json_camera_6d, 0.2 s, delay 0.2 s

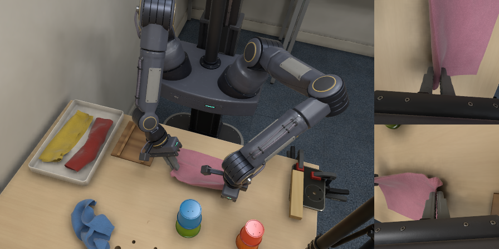R -42 144 1130, 38 73 57, -87 8 48, 3. L 143 214 1081, 3 44 90, 31 -86 41, 11. Base. Camera 988, 6 -64 -76
{"right": {"position": [-0.042, 0.144, 1.130], "rotation": [-0.306, 0.682, -0.665, -0.872, 0.079, 0.483], "gripper": 0.003}, "left": {"position": [0.143, 0.214, 1.081], "rotation": [-0.949, -0.270, 0.161, 0.313, -0.857, 0.410], "gripper": 0.011}, "base": [0.000, 0.000, 0.000]}

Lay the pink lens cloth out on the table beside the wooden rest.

{"right": {"position": [-0.045, 0.149, 1.132], "rotation": [-0.308, 0.702, -0.642, -0.859, 0.086, 0.505], "gripper": 0.003}, "left": {"position": [0.139, 0.223, 1.081], "rotation": [-0.949, -0.270, 0.160, 0.308, -0.898, 0.313], "gripper": 0.008}, "base": [0.000, 0.000, 0.000]}
